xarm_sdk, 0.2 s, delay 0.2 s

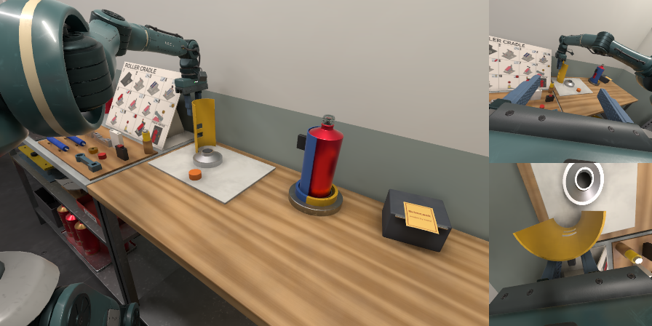R 580 -415 149, -4 -4 -100, -62 79 0, 33. L 425 113 326, 18 -98 -7, -98 -18 9, 110. Base. Camera -398 -381 461, 86 -20 -48, -21 -98 2
right.set_servo_cartesian([580.3, -414.7, 148.5, -179.8, -3.1, -141.8])
right.set_gripper_position(252)
left.set_servo_cartesian([425.5, 113.4, 326.1, 128.7, -83.6, -28.4])
left.set_gripper_position(850)
base.move(0.0, 0.0, 0.0)

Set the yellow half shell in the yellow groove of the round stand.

right.set_servo_cartesian([580.2, -414.8, 148.3, -179.8, -3.1, -141.8])
right.set_gripper_position(0)
left.set_servo_cartesian([425.5, 113.4, 325.8, 128.7, -83.6, -28.3])
base.move(0.0, 0.1, 0.0)
